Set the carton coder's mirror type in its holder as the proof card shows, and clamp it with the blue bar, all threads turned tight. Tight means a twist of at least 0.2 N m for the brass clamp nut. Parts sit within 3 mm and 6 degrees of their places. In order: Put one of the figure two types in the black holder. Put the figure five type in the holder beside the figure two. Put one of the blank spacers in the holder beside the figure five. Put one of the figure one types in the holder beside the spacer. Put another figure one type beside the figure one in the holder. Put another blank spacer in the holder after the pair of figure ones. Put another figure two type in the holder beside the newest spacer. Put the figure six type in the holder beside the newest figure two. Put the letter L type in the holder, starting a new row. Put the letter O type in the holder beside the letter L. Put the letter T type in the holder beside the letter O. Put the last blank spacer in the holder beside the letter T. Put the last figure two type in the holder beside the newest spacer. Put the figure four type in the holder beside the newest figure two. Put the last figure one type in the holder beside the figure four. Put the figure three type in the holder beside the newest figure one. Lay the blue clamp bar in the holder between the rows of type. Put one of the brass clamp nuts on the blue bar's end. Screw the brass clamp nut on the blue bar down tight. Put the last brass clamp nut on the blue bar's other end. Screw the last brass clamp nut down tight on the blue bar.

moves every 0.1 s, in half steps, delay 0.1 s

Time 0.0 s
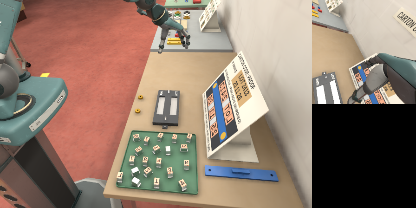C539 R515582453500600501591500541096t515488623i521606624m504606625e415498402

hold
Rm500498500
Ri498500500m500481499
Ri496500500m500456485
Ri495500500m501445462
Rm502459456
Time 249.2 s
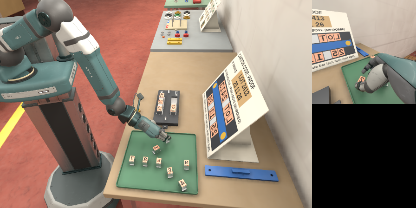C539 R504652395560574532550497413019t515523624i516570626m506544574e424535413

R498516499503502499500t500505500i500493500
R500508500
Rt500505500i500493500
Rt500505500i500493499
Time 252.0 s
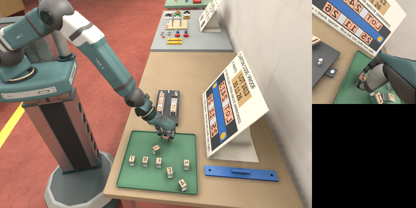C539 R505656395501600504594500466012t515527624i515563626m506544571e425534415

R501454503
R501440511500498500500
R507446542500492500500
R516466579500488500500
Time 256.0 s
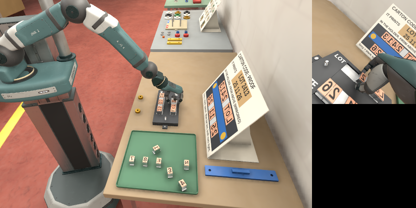C539 R518654452501600508600500496021t515521624i515570626m507544572e429537442

R501486504
R502476507
R501466490503504499500
R499464466504512499500
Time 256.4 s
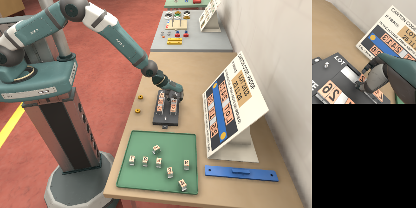C539 R518652453501600508600500496019t515523624i515570626m507543574e429535442

R497476427507522498500
R496490398509530497500
R493500382512534496500
R494500378512536496500
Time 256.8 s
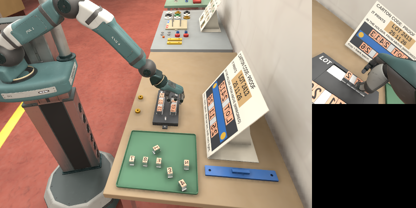C539 R518647440504599512598499482019t515523624i515570626m507544574e427531436

R492502377510536495500
R493502375510536495500
R493502374511536493500
R493500374511534493500
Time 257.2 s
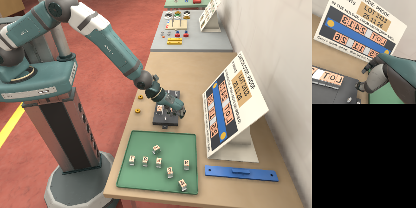C539 R517647416511598519590498457019t515523624i515570626m507544574e426531425

R491502373509534492500
R490502372509534492500
R490502370511536491500
R491502368511536491500
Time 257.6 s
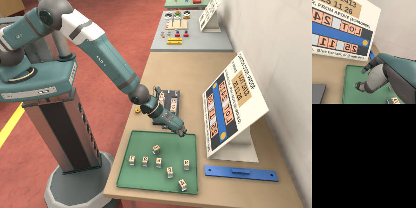C539 R516647391521595522577498436019t515523624i515570626m507544574e424534413

R491502367509534490500
R491502368508532490500
R490502377508530490500
R491502392508528490500
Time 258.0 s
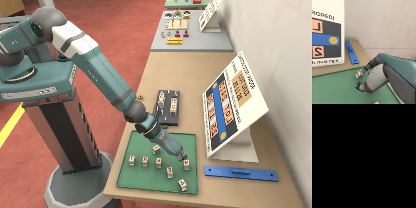C539 R515648364533592522558499419019t515523624i515570626m507544574e422539402

R493500420506520494500
R495500450503512497500
R496498473501506498500
R496500488
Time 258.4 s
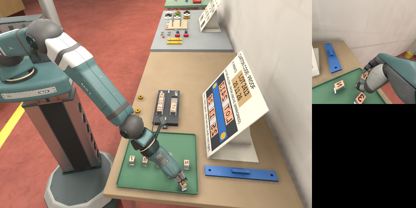C539 R515648347540589521546501411019t515523624i515570626m507544574e420545395

R498500493
hold
hold
hold
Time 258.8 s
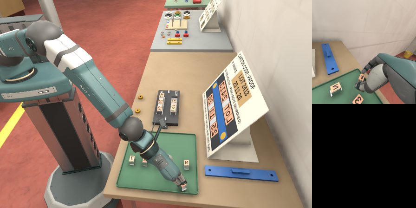C539 R514648346541589521545500411019t515523624i515570626m507544574e420545395

hold
R502504494
R504510487500502500500
R506518483
R506522481
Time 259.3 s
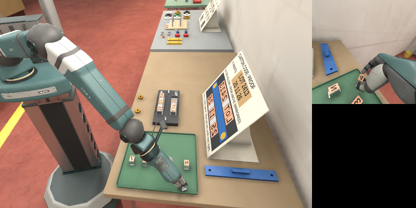C539 R515649344541589521544500410019t515523624i515570626m507544574e420547394

R504526489
R502522494
R500516500
R498510499
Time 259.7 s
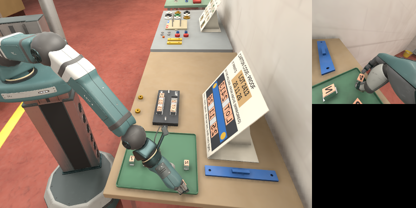C539 R516654342541589520544500410019t515523624i515570626m507544574e421552393

hold
hold
Rt500505500i500494500
hold
Rt500505500i500494500
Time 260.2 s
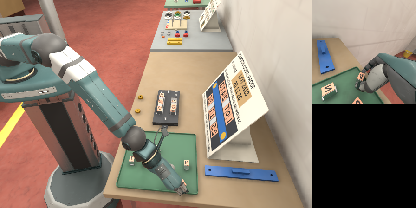C539 R516655342541589520544500410017t515524624i515569626m507544574e421553392

Rt500504500i500494500
Rt500499500i500497500
Rt500502499i500496498m500500499
Ri500497498m500500498
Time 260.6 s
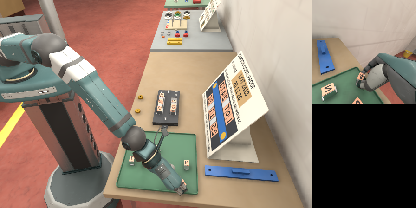C539 R516655342541589520544500410011t515528625i515564626m507544574e421553392

Rt500506499i500496499m500500497
hold
hold
hold
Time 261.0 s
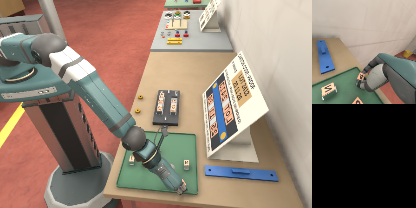C539 R516655342541589520544500410011t515528624i515563626m507544572e421553392

R500494500
R500488500
R500484500
R497484501
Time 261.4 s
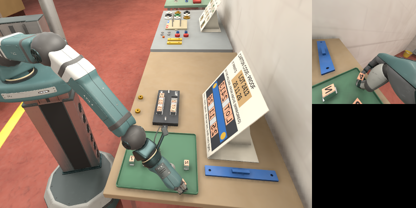C539 R516653342541589520544500410011t515528624i515564626m507544571e421553393

R498476499
R500468500
R500464500
R499466504499498502500
